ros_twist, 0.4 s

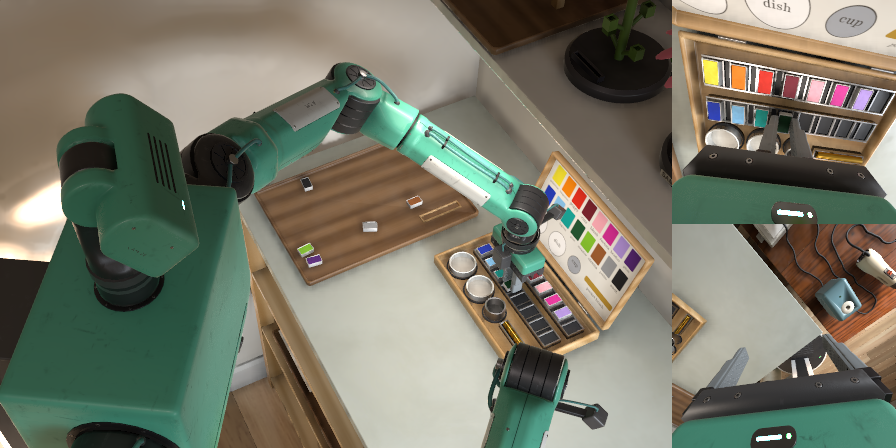R 541 51 237, 0 0 -100, 0 -100 0, 110. L 556 503 39, 0 -1 -100, 53 -85 1, 18. Camera 401 -592 1509, -11 63 -77, 99 12 -4

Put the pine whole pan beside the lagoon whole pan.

right_twist: {linear: {x: 0.000, y: 0.000, z: 0.000}, angular: {x: 0.00, y: 0.00, z: 0.00}}
right_gripper: {position: 0.110}
left_twist: {linear: {x: 0.000, y: 0.000, z: -0.018}, angular: {x: 0.00, y: 0.00, z: 0.00}}
left_gripper: {position: 0.000}
